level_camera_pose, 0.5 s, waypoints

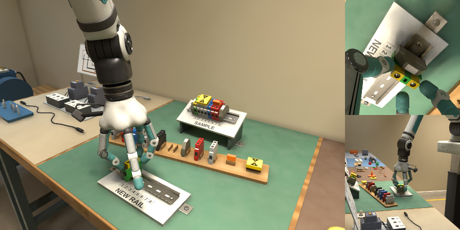R -94 307 441, 11 99 -5, 82 -6 57, 41, tips 0 -29 146, 101 -33 138, 18 25 147, -15 21 145, -100 -33 140. Camera 1220, 0 41 91, 100 1 0
R477577360511599495582494557041t500500500i500500500m500500500r500500500l500500500

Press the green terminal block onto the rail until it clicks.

R477577360503600499579498561045t500498501i510496492m499500500r498503501l489497490
